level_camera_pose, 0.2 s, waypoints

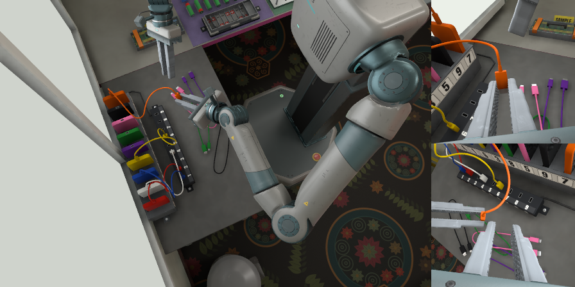R -161 1019 564, 2 82 -58, -65 45 61, 25. L -119 1071 487, -67 56 49, 59 0 81, 16. Base. Camera 1226, 0 96 29, 100 0 0
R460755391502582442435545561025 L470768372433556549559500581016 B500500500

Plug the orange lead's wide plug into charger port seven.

R468759391516575436434557550025 L471771375433556549559500581000
